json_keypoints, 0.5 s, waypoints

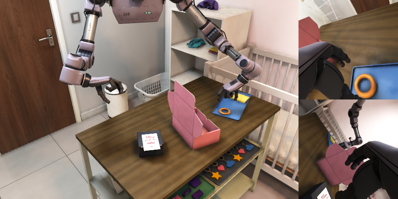R 487 -162 1074, 23 52 -83, -46 81 38, 60, tips 15 9 125, 24 85 126, 5 84 125, -11 40 66, -27 38 60. L 330 487 899, 0 0 -100, 12 99 -1, 80, tips 15 0 124, 25 -94 125, 5 -94 125, -11 -40 66, -27 -38 59. Base. Camera 1501 -103 1656, -85 9 -52, 12 99 -3
{"right": {"points": [459.5, -224.4, 1173.4, 505.5, -194.8, 1059.3, 468.6, -130.0, 1089.5], "thumb": [15.2, 9.0, 124.6], "index": [23.9, 84.5, 125.7], "middle": [5.0, 84.4, 125.3], "ring": [-11.3, 40.0, 66.2], "little": [-27.0, 37.7, 59.9]}, "left": {"points": [330.3, 487.2, 1019.3, 335.8, 536.1, 899.1, 323.6, 437.2, 899.6], "thumb": [15.0, 0.4, 124.4], "index": [24.8, -94.4, 125.4], "middle": [5.0, -94.2, 125.2], "ring": [-11.3, -40.0, 66.0], "little": [-27.1, -37.8, 59.0]}, "base": [0.0, 0.0, 0.000]}

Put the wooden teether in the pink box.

{"right": {"points": [459.5, -224.5, 1173.5, 505.6, -195.0, 1059.4, 468.6, -130.1, 1089.6], "thumb": [15.3, 9.4, 124.6], "index": [24.1, 84.9, 125.7], "middle": [5.0, 84.7, 125.3], "ring": [-11.3, 39.9, 66.3], "little": [-27.1, 37.7, 60.0]}, "left": {"points": [329.3, 485.0, 940.1, 335.0, 534.5, 819.9, 322.6, 434.6, 820.3], "thumb": [14.9, 0.2, 124.4], "index": [24.8, -94.5, 125.4], "middle": [5.0, -94.4, 125.2], "ring": [-11.3, -39.7, 66.0], "little": [-27.2, -37.6, 58.8]}, "base": [-0.1, 0.2, 0.000]}
